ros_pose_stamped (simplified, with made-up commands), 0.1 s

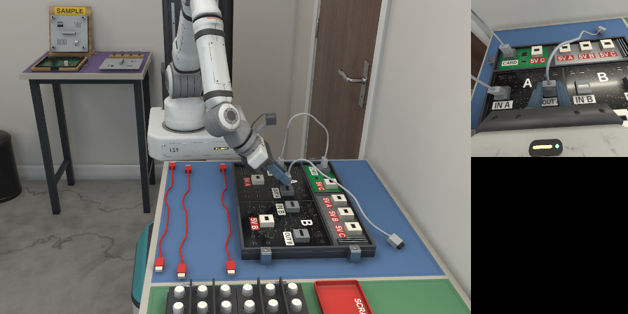R 555 238 890, 4 72 -70, 100 -6 0, 25. Base. Camera 1584 -25 1460, -89 12 -44, 12 99 2
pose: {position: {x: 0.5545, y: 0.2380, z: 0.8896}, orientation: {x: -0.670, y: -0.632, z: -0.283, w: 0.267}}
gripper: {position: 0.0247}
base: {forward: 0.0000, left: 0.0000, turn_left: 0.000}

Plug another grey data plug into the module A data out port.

pose: {position: {x: 0.5547, y: 0.2380, z: 0.8834}, orientation: {x: -0.671, y: -0.631, z: -0.283, w: 0.267}}
gripper: {position: 0.0002}
base: {forward: -0.0001, left: 0.0000, turn_left: 0.000}
